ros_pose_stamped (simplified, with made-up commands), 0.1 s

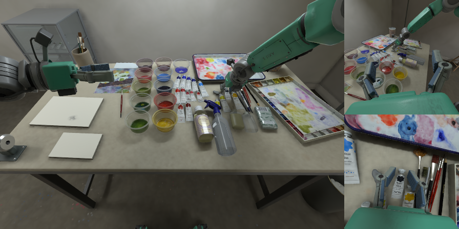R 721 -276 16, 50 -1 -86, -1 -100 0, 31. L 483 152 268, 36 -92 -14, -85 -39 34, 116. Base. Camera 124 0 488, 68 -1 -74, -2 -100 0
right_pose: {position: {x: 0.7205, y: -0.2765, z: 0.0158}, orientation: {x: 0.965, y: -0.004, z: 0.260, w: 0.003}}
right_gripper: {position: 0.0308}
left_pose: {position: {x: 0.4831, y: 0.1519, z: 0.2676}, orientation: {x: 0.690, y: -0.308, z: 0.469, w: 0.458}}
left_gripper: {position: 0.1160}
base: {forward: 0.0000, left: 0.0000, turn_left: 0.000}

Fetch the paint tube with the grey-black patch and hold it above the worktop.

right_pose: {position: {x: 0.7203, y: -0.2766, z: 0.0152}, orientation: {x: 0.965, y: -0.004, z: 0.261, w: 0.003}}
left_pose: {position: {x: 0.4829, y: 0.1521, z: 0.2677}, orientation: {x: 0.690, y: -0.309, z: 0.469, w: 0.457}}
